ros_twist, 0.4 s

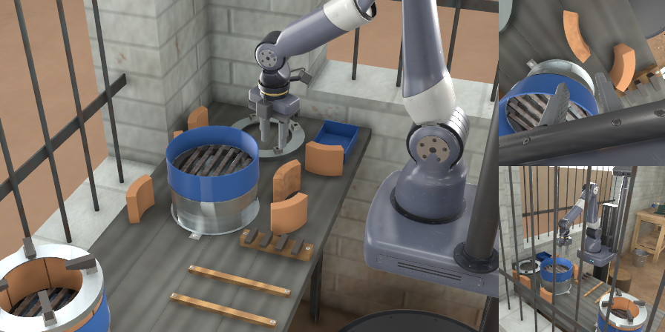R 422 -12 188, 0 0 -100, -94 33 0, 39. Base. Camera -24 1280 1073, 30 -76 -57, -93 -35 -2

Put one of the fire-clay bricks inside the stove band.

twist: {linear: {x: -0.020, y: -0.062, z: -0.137}, angular: {x: 0.01, y: 0.00, z: 0.10}}
gripper: {position: 0.051}
cmd_vel: {linear: {x: 0.000, y: 0.000}, angular: {z: 0.000}}
